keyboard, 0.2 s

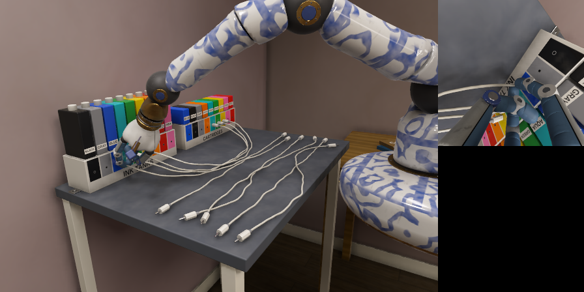R -245 298 782, -48 82 32, -68 -58 45, 19, tips 0 28 104, 8 11 148, -7 9 147. Base. Camera 352, -1 31 95, 100 4 0

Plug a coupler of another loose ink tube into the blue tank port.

> z5 thumb 0 -10 14 index 8 5 1 middle -10 7 3
